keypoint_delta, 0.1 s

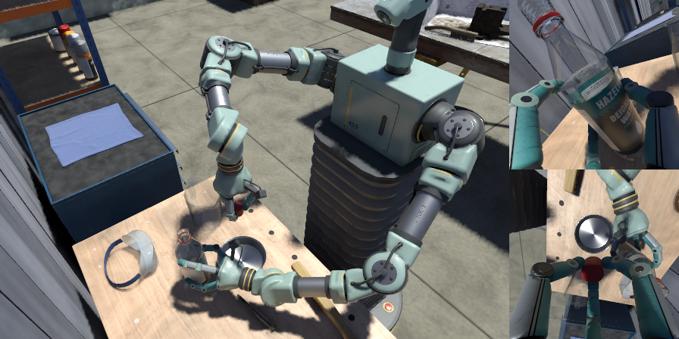R -73 702 602, 1 100 0, -94 1 -34, 28, tips 0 -24 146, 19 9 145, -19 9 145. L -203 846 535, -94 1 33, 33 -1 94, 92, tips 0 51 149, 46 -32 147, -47 -29 147. Camera 966, -2 68 73, 100 3 0

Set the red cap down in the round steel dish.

R501499501485501494514500505t500518491i486487492m513488492 L502487487496499486506498514t500485498i496511500m505507500
